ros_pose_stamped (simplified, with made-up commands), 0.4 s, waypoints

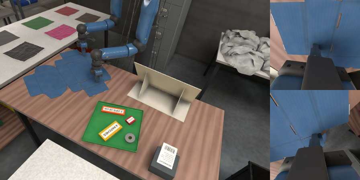R 396 -160 15, 2 0 -100, -9 -100 0, 0. L 424 199 15, 0 0 -100, -9 -100 0, 0. Base. Camera 760 1062 863, -45 -55 -70, -84 52 12
right_pose: {position: {x: 0.3962, y: -0.1603, z: 0.0153}, orientation: {x: 0.999, y: -0.046, z: 0.010, w: 0.000}}
right_gripper: {position: 0.0000}
left_pose: {position: {x: 0.4239, y: 0.1988, z: 0.0150}, orientation: {x: 0.999, y: -0.044, z: 0.000, w: 0.000}}
left_gripper: {position: 0.0000}
base: {forward: 0.0000, left: 0.0000, turn_left: 0.000}

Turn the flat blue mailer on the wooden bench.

right_pose: {position: {x: 0.3911, y: -0.1608, z: 0.0078}, orientation: {x: 0.999, y: -0.050, z: 0.001, w: 0.000}}
left_pose: {position: {x: 0.4258, y: 0.1991, z: 0.0076}, orientation: {x: 0.999, y: -0.050, z: 0.000, w: 0.000}}
base: {forward: -0.0001, left: 0.0001, turn_left: 0.000}
